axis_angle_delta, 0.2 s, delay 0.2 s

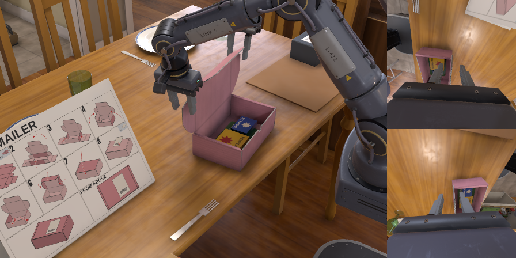R 589 -72 189, -5 24 -97, -99 -9 3, 39. L 556 253 189, -1 -23 -97, 100 9 -3, 40. Base. Camera -94 1161 941, 45 -66 -59, -82 -57 0

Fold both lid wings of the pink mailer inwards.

right position: 0.0 0.0 0.0; gripper: 0.0
left position: 0.0 0.0 0.0; rotation: 0.34 -0.94 -0.04 0.1; gripper: 0.0
base: 0.0 0.0 0.0
